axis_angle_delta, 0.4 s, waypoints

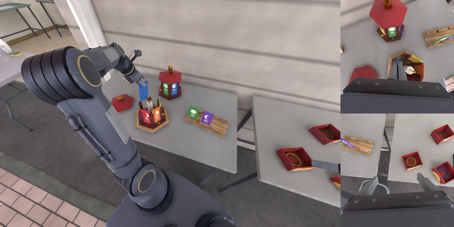R 408 -327 279, 46 21 -86, 41 -91 0, 110. L 426 478 238, 45 -12 -89, -27 -96 0, 2. Camera 35 42 674, 53 34 -78, 55 -84 0

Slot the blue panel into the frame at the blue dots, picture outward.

right position: 0.0 0.0 0.0
left position: -0.5 0.2 -0.7; rotation: -0.32 -0.95 0.01 4.4; gripper: 0.0
